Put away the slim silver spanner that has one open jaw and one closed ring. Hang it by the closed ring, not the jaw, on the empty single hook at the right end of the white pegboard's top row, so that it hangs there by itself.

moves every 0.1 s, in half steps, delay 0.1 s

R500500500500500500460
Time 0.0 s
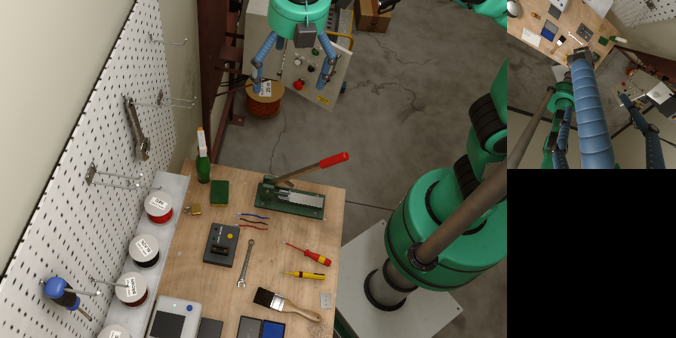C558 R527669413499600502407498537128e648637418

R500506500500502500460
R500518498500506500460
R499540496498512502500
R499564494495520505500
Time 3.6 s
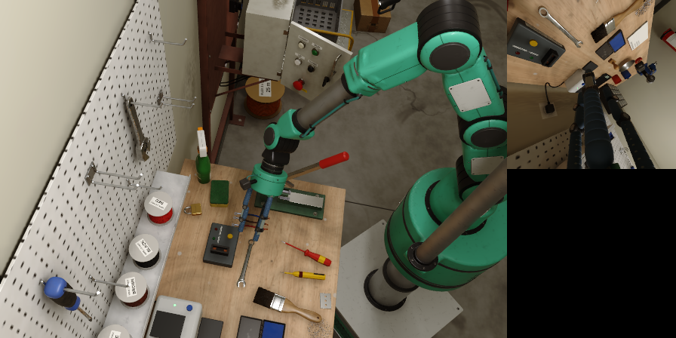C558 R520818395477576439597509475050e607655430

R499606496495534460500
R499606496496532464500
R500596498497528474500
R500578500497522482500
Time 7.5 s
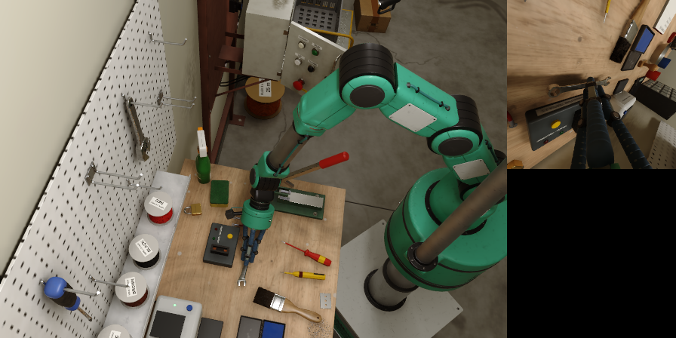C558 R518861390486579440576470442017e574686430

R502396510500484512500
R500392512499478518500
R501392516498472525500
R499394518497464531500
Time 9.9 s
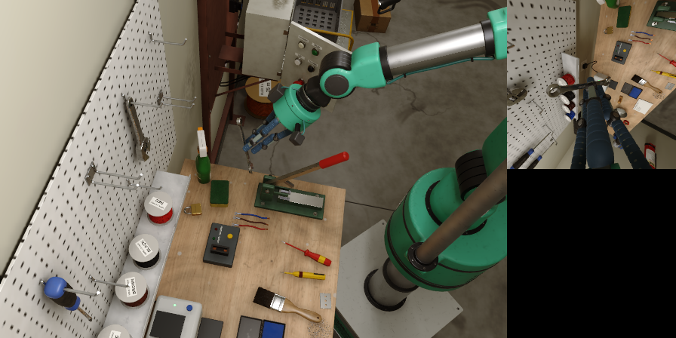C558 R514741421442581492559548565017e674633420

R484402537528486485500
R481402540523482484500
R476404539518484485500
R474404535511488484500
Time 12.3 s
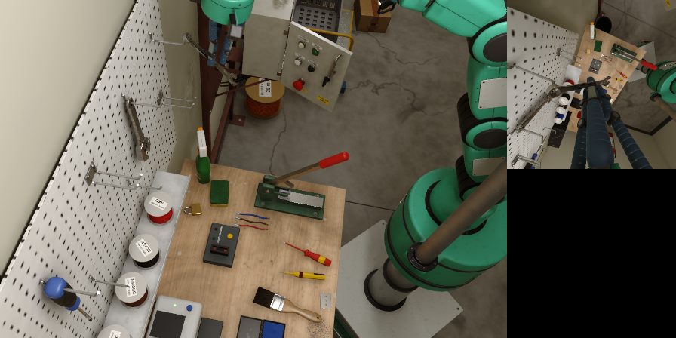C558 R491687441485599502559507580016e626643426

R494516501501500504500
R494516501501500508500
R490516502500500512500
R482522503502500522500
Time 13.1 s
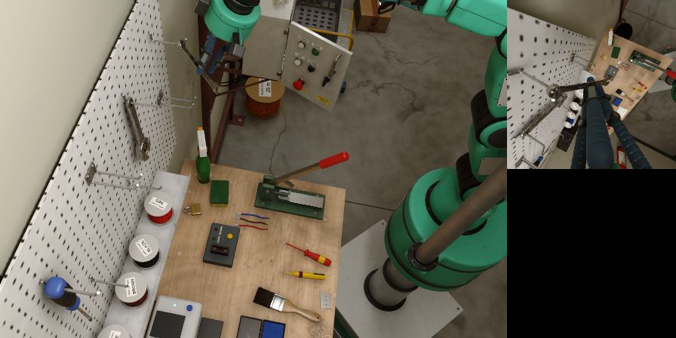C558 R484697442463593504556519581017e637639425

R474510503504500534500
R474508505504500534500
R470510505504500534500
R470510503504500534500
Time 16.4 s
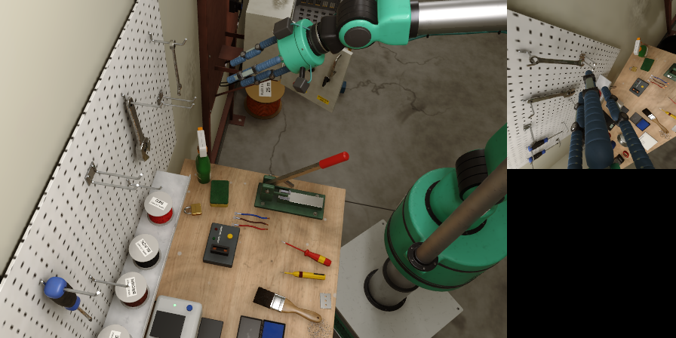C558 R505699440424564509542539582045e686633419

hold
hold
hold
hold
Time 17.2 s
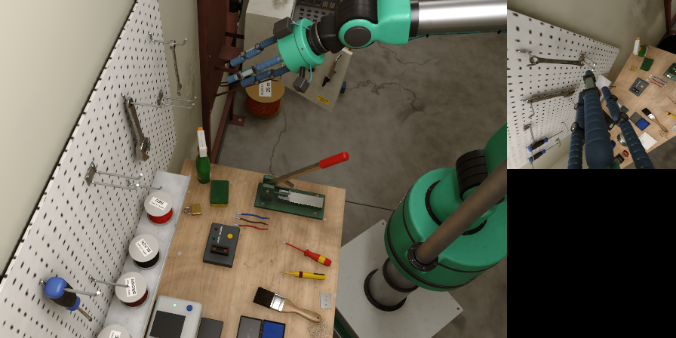C558 R505699440424564509542538582045e686633419

hold
hold
hold
hold
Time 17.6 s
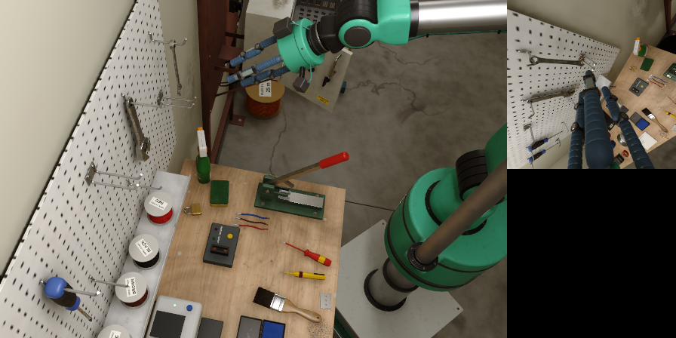C558 R504699440424564509542538582045e686633419

done
